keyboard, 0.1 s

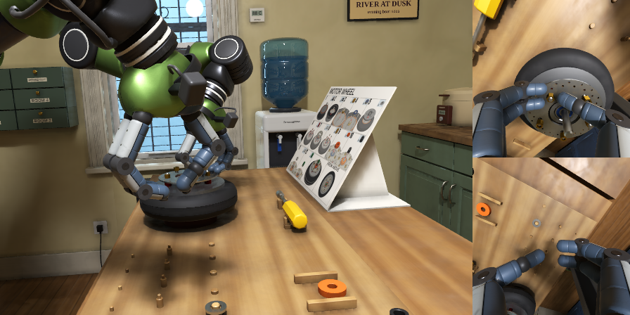R -76 115 413, 0 100 0, -81 0 -59, 16, tips 0 -17 130, 12 16 131, -12 16 131. L -63 176 769, 0 100 1, -79 0 -62, 14, tips 0 16 129, 12 -14 130, -12 -15 131. Base. Camera 284, -1 18 98, 100 4 0

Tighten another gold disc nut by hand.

L> q6
